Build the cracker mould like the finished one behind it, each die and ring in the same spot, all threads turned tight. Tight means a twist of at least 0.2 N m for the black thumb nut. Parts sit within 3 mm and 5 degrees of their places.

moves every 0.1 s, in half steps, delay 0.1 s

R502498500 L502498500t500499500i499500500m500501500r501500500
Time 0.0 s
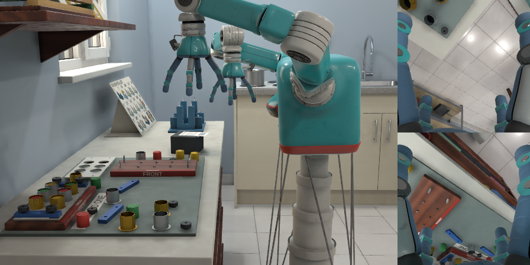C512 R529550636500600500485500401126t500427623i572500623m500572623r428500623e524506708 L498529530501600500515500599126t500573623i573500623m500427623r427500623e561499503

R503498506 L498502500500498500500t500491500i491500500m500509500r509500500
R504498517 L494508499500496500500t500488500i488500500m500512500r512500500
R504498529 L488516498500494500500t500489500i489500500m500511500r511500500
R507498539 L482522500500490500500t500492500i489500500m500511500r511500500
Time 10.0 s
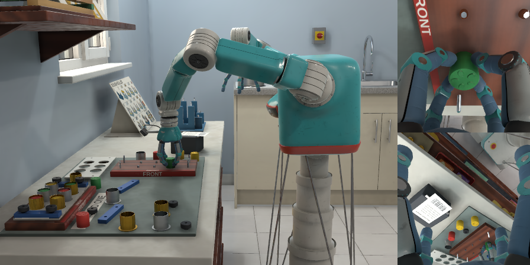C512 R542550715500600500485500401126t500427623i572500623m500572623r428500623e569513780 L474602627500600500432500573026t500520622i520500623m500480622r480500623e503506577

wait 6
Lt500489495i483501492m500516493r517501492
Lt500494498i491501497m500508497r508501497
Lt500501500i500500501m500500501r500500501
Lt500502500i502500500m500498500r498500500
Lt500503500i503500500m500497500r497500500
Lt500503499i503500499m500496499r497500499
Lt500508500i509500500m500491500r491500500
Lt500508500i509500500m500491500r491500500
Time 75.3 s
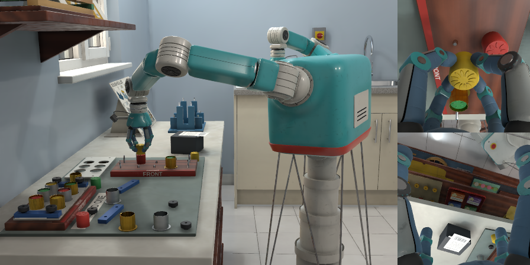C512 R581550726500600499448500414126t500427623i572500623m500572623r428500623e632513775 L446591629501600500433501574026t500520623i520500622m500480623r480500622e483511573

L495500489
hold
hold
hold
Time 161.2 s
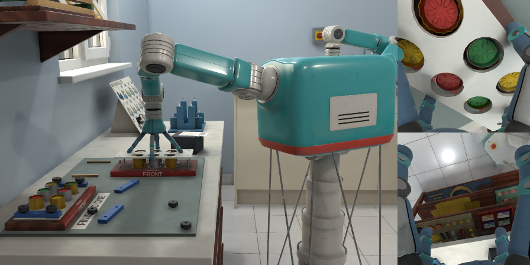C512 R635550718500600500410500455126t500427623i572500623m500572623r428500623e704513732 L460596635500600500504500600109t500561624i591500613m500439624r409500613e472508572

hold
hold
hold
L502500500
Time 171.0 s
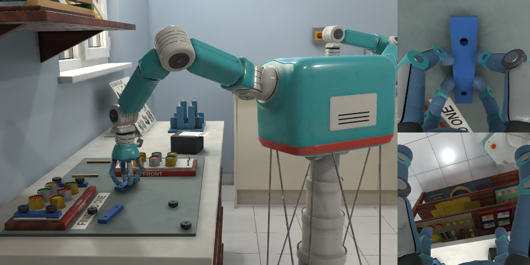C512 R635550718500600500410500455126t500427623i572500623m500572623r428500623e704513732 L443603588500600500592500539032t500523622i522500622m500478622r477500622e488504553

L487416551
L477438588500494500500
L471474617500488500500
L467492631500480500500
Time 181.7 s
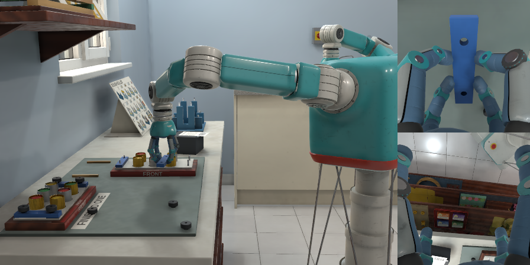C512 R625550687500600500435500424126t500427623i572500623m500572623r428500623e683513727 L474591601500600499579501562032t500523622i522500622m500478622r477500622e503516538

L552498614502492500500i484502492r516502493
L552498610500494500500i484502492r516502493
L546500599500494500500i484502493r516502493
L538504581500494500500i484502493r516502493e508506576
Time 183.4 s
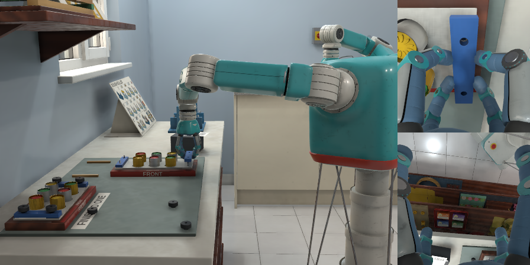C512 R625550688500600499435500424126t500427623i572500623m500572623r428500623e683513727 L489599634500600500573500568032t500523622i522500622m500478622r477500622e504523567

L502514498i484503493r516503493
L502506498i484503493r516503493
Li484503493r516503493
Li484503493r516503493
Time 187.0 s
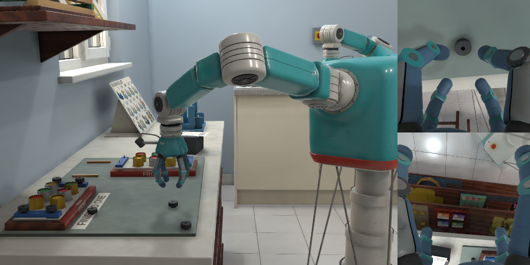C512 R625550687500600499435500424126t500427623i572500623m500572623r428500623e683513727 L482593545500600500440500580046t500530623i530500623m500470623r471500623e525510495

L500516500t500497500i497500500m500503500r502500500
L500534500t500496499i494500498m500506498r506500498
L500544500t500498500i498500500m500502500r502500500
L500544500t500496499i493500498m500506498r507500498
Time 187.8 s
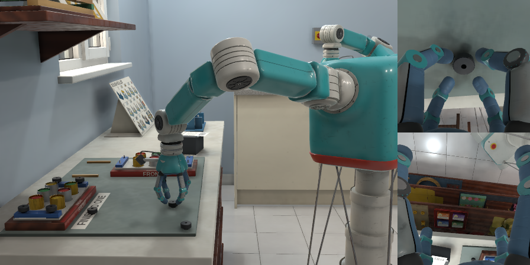C512 R625550687500600500435500424126t500427623i572500623m500572623r428500623e683513727 L482607545500600500440500580040t500527623i526500623m500474623r474500623e520513499

hold
L500500498
hold
hold
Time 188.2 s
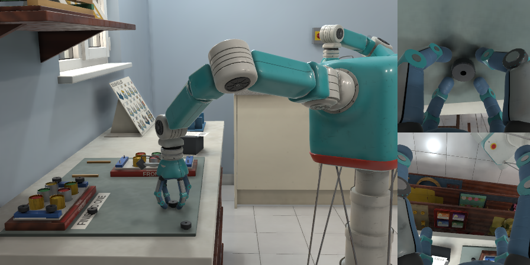C512 R625550687500600500435500424126t500427623i572500623m500572623r428500623e683513727 L482609545500600500440500580040t500527623i527500623m500473623r473500623e520514499

Lt500495500i496500500m500504500r504500500
Lt500494500i495500500m500510500r510500500
Lt500494500i495500500m500505500r505500500
Lt500494500i495500500m500506500r505500500
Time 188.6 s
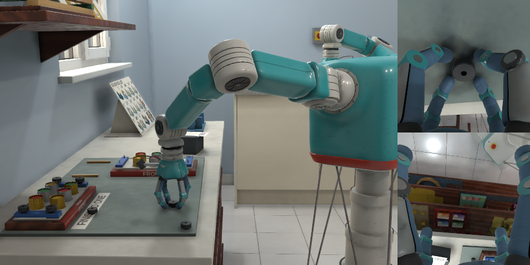C512 R625550687500600500435500424126t500427623i572500623m500572623r428500623e683513727 L482609545500600500440500580028t500521624i523500623m500479623r479500623e520514499

Lt500495500i495500500m500504500r504500500
Lt500498500m500502500r502500500
Lt500494497i492500496m500509496r508500496
L500498500t500490495i486500493m500515492r514500493
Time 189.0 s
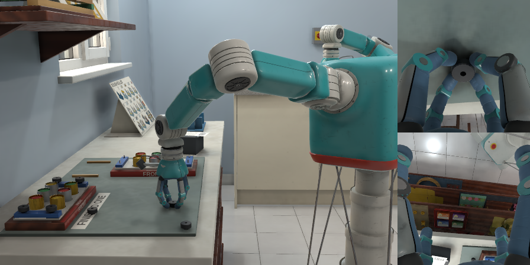C512 R625550687500600500435500424126t500427623i572500623m500572623r428500623e683513727 L482609545500600500440500580024t500518624i519500624m500481624r481500624e520514499

Lt500489495i486500493m500516492r515500493
Lt500489494i486500493m500516492r515500493
Lt500488494i484500492m500518491r516500492
L502494500
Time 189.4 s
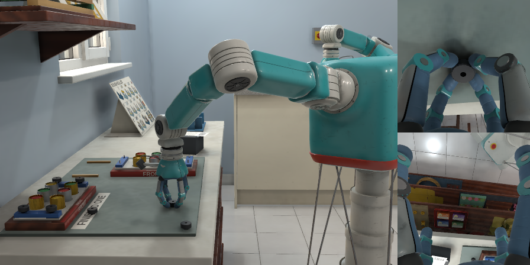C512 R625550687500600499435500424126t500427623i572500623m500572623r428500623e683513727 L482609545500600500440500580021t500517623i518500622m500482623r483500622e520514499

L502488500t500488493m500519490r517500491
L500474500
L500458502
L502434512t500488494i483500491
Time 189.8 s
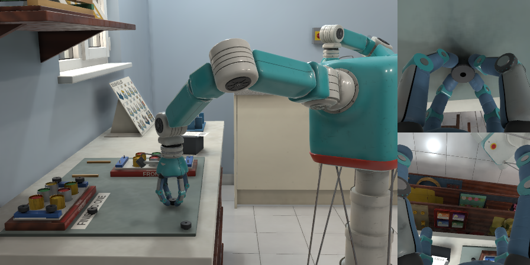C512 R625550687500600500435500424126t500427623i572500623m500572623r428500623e683513727 L482605545500600500440500580021t500517622i518500622m500482623r483500622e522512498

L506418531500496500500
L507436567500480500500e485486522
L509464600500460500500e459490555
L509486620498432500500e446498574
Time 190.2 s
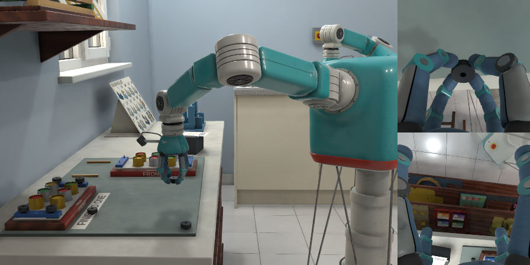C512 R625549687500600500435500424126t500427623i572500623m500572623r428500623e683513727 L483592555500600500432500573021t500517622i518500622m500482623r483500622e519509503

L511496620500406500500e445506586
L511498618500394500500e450506590
L511496620502392500500e458502595
L511498620502392500500e465502600
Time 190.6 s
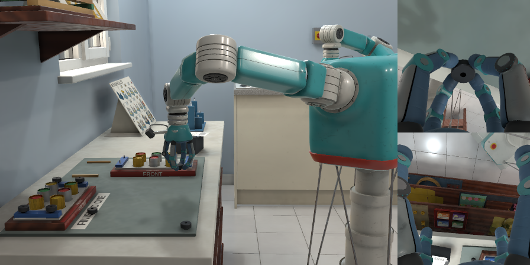C512 R625550687500600500435500424126t500427623i572500623m500572623r428500623e683513727 L485591581500600499401500515021t500517622i518500622m500482623r483500622e508510522

L511498620502392500500
L511498616502392500500
L510498612502392500500
L509498600500392500500
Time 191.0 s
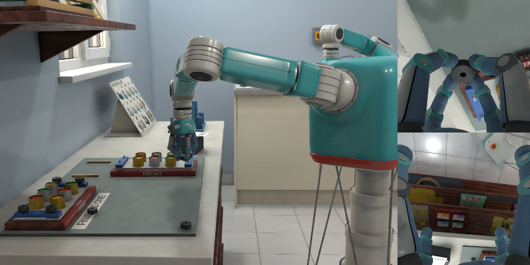C512 R625550687500600500435500424126t500427623i572500623m500572623r428500623e683513727 L487591607500600500420499440021t500517622i518500622m500482623r483500622e504512545

L507498584500396500500
L507500557502418500500e504498561
L505502537502444500500
L504500519502470500500
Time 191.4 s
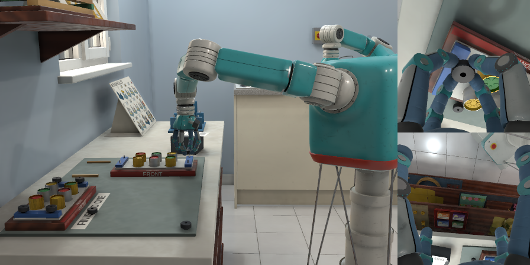C512 R625550687500600500435500424126t500427623i572500623m500572623r428500623e683513727 L488592624500600500479500402021t500517622i518500622m500482623r483500622e504512559

hold
hold
L500496498
L500498498
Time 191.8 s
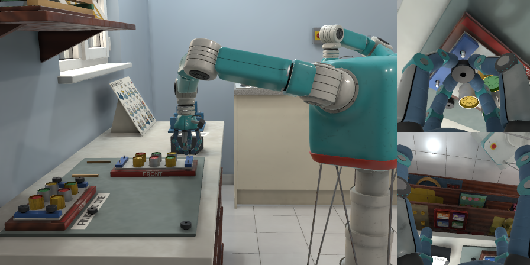C512 R625550687500600499435500424126t500427623i572500623m500572623r428500623e683513727 L488592625500600500483500401021t500517622i518500622m500482623r483500622e504512560

L502508496
L505518495
L505522495
L502520498i484500492m500519489
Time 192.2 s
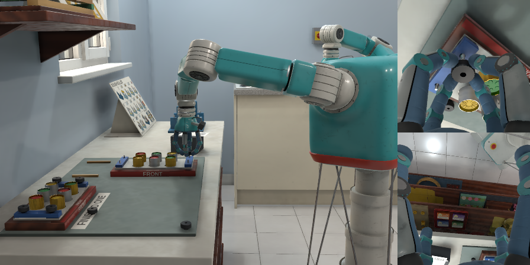C512 R625550687500600499435500424126t500427623i572500623m500572623r428500623e683513727 L489595625500600500483500401021t500517622i518500622m500482623r483500622e504514560

L500516500
L500510498
L502506498
hold
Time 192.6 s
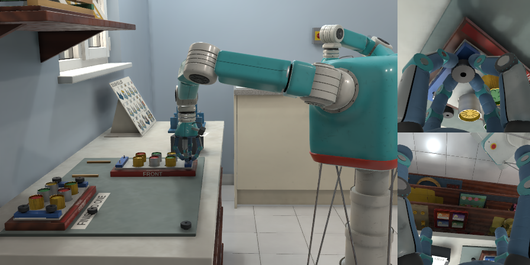C512 R625550688500600499435500424126t500427623i572500623m500572623r428500623e683513727 L489598625500600500483500401021t500517622i518500622m500483622r483500622e504515560

hold
hold
L501496496500522500500t500485492i480500489m500523486r521500488
L501496496500548500500m500524486
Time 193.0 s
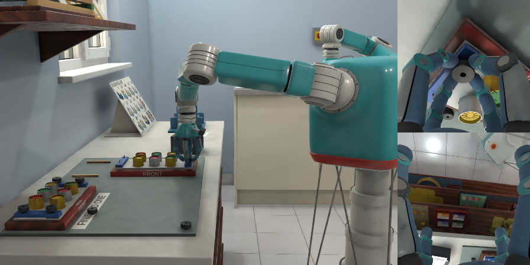C512 R625550688500600499435500424126t500427623i572500623m500572623r428500623e683513727 L489599625500600500481500402021t500516622i518500622m500482622r483500622e504516560

L501496496498580500500t500484491i479500488r522500487
L501496496498604500500
L502496496500614500500t500485492i480500489
L502496496500618500500
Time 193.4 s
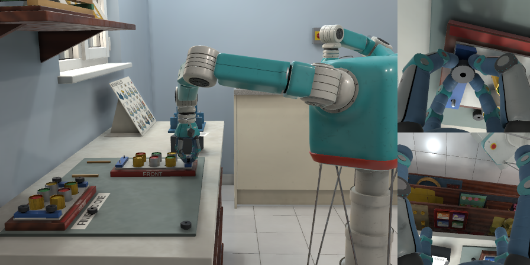C512 R625550688500600499435500424126t500427623i572500623m500572623r428500623e683513727 L489599625500600500421500439020t500516622i517500622m500483622r483500622e503518560

L501496496500618502500
L501496496500618500500e499506494
L501496496500618500500
L501498496500618500500
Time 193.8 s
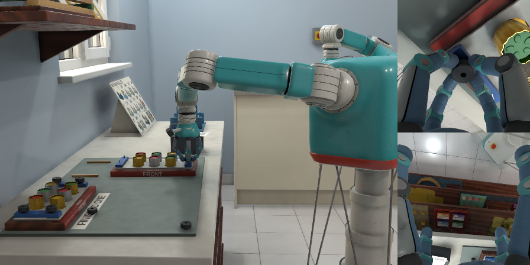C512 R625550688500600499435500424126t500427623i572500623m500572623r428500623e683513727 L489599625500600500402500521020t500516622i517500622m500483622r483500622e503520559

L501496494500618500500r521500488
L501496494500618502500
L501498494500618502500e498504498
L501498494500618500500t500485492i481500490m500522487
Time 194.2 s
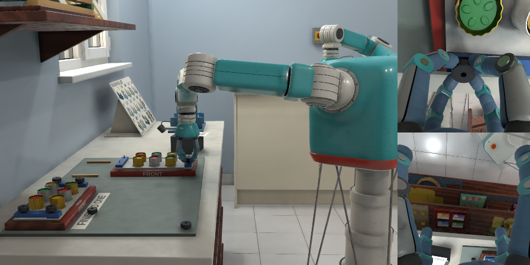C512 R625550688500600499435500424126t500427623i572500623m500572623r428500623e684513727 L489599625500600500443500582020t500517623i517500622m500483622r483500622e502521558

L501498496498618500500
L501498496498618502500
L501496496500618500500
L499496494500618500500i482500490r520500489
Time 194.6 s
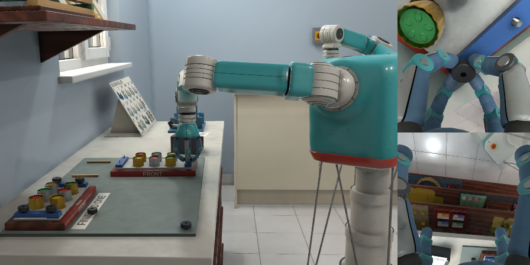C512 R625550688500600499435500424126t500427623i572500623m500572623r428500623e684513727 L489599625500600500526501597020t500517623i517500622m500483622r483500622e502523557

L499498496500618500500
L501498496500618502500e498502498
L499498496500618502500
L499496496500618500500
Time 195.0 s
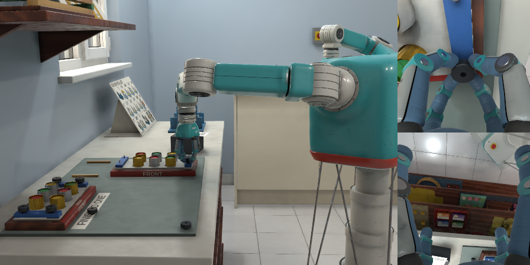C512 R625550687500600499435500424126t500427623i572500623m500572623r428500623e683513727 L489599625499600500595501533020t500517623i518500622m500483622r484500622e502524557

L499496496498616500500
L501498496500616500500
L501498496500618502500
L501498496500618502500e500498502
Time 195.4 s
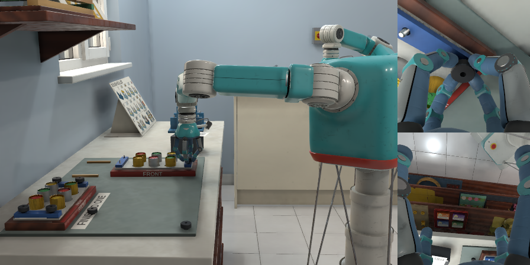C512 R625550688500600499435500424126t500427623i572500623m500572623r428500623e684513727 L489599625500600500591500459020t500516623i518500622m500483622r484500622e502526556

L500498498500616500500
L500498498500608500500
L501498496500570500500
hold
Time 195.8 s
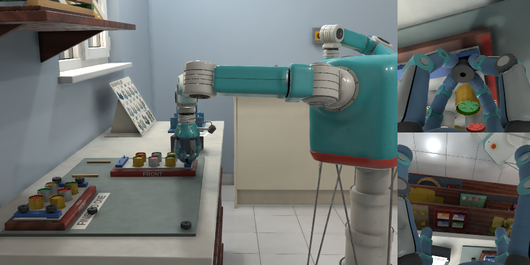C512 R625550687500600499435500424126t500427623i572500623m500572623r428500623e684513727 L489599625500600500534500406020t500516622i518500622m500483622r484500622e502526556

hold
hold
L501498496500496500500t500493497i490500496m500512495r510500496
L501496496500490500500t500501500i499500500m500501500r501500500
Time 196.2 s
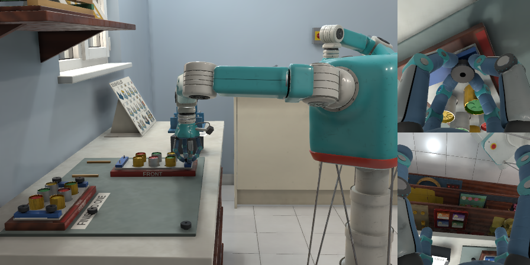C512 R625550688500600499435500424126t500427623i572500623m500572623r428500623e684513727 L489599625500600500531500405021t500517623i518500622m500482623r483500622e502526556

L501496496500472500500t500502500i501500500m500499500r499500500
L500498498498450500500t500503500i502500500m500498500r497500500
L502498498498420500500t500503499i503500499m500497499r497500499
L502496500500396500500t500503500i503500499r497500499
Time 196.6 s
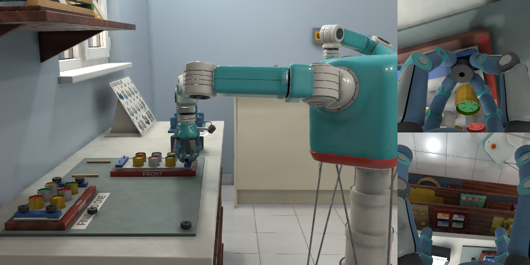C512 R625550687500600499435500424126t500427623i572500623m500572623r428500623e684513727 L489599624500600499562499421027t500519623i521500623m500479623r481500622e502526557

L502494500502384502500m500498499
L502494500502382502500t500502500i501500500m500499500r498500500e500488502
L502496498500382500500t500502501i501500501m500499501r497500501
L500496498500382498500m500499501
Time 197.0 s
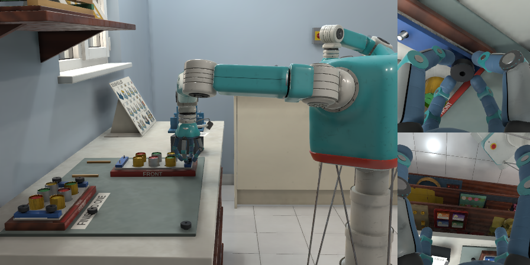C512 R625550687500600499435500424126t500427623i572500623m500572623r428500623e683513727 L489599625500600499600500506032t500523623i523500622m500477623r478500622e502524557

L500494500500382500500t500502501i501500501
L502494500500384500500t500501500m500499500
Re500502500 L502496500500382500500e502490502
L500498498500382500500
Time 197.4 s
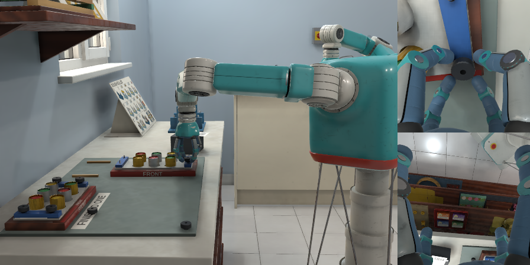C512 R625550687500600499435500424126t500427623i572500623m500572623r428500623e683513727 L489598625500600499559500581034t500524623i524500623m500476623r477500623e502523557

L500498498500384500500
L502496498500384500500
L502496500500382502500
L502496500500382502500
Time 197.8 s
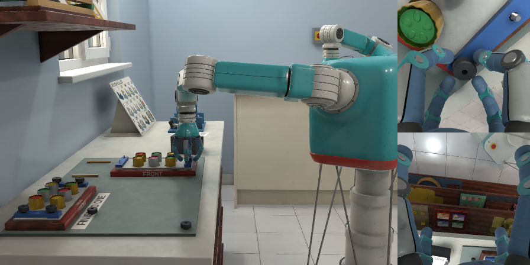C512 R625550687500600500435500424126t500427623i572500623m500572623r428500623e683513727 L489598625500600499488501599034t500524623i524500623m500476623r477500623e502522558

L502498500500382500500e502490502
L500498498502382500500
L500498498502382500500
L502500498500384500500
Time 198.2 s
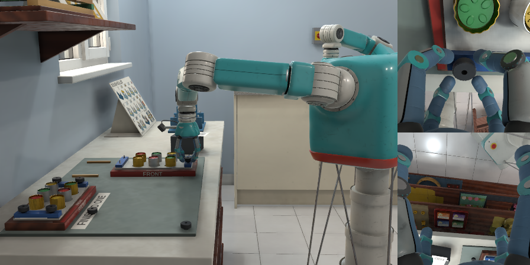C512 R625550687500600500435500424126t500427623i572500623m500572623r428500623e684513727 L489598624500600500416500555034t500524623i524500623m500476623r477500623e503520558

L500496500500382500500e503486506
L500496500500382500500
L502496498500382500500
L502496498500382500500
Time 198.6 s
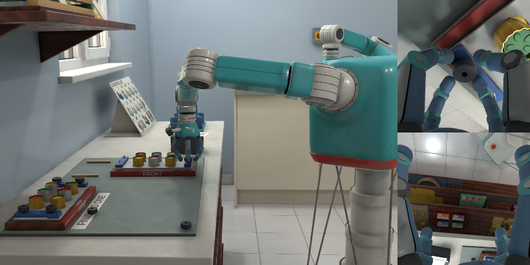C512 R625550687500600499435500424126t500427623i572500623m500572623r428500623e683513727 L489598625499600500404499471034t500524623i524500623m500476623r477500623e503518559

L502498498500384500500
L500498500500384500500
L500496500500382500500
L502496500500390500500e503488504
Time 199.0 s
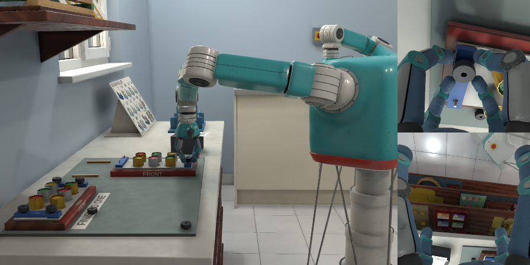C512 R625550687500600499435500424126t500427623i572500623m500572623r428500623e683513727 L489598625500600499460499408034t500524623i524500623m500476623r477500623e503516560

L502498498500430500500
hold
L500498498500496500500
hold
